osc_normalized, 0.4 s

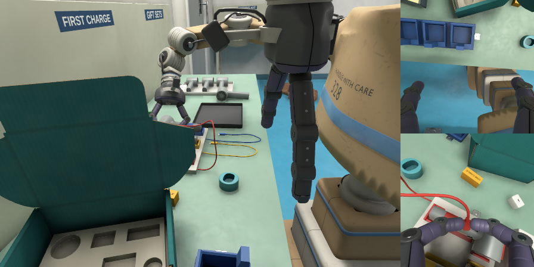R 528 -113 110, 1 69 -72, 93 25 25, 6, tips 0 -12 129, 0 11 130. L 319 240 273, 0 0 -100, 0 -100 0, 126, tips 0 75 146, 0 -74 147. Base. Camera 397 482 419, 6 -88 -47, -100 -4 -5

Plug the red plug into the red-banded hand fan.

[0.165, -0.007, -0.061, 0.419, 0.270, -0.328, 1.00, 0.000, 0.013, -0.009, 0.000, -0.018, -0.013, 0.000, 0.000, 0.000, 0.000, 0.000, 0.000, -1.00, 0.000, 0.000, 0.000, 0.000, 0.000, 0.000, 0.000, 0.000, 0.000]
